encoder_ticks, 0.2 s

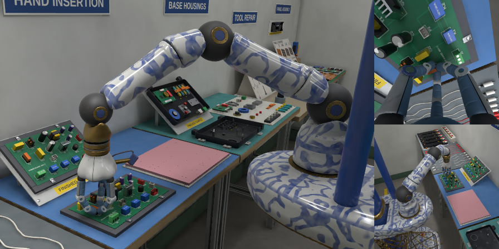R joints -37 59 27 71 -28 57 -61, 417 458 18, 0 0 -100, -63 78 0, 5, tips 0 -12 147, 6 4 145, -10 7 147. Torso joints 509. Base. Camera -248 958 510, 60 -74 -31, -77 -64 5
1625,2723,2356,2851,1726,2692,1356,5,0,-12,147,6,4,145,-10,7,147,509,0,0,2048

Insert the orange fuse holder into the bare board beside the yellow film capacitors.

1625,2724,2356,2850,1726,2691,1356,0,0,-7,145,5,4,144,-7,1,145,509,0,0,2048
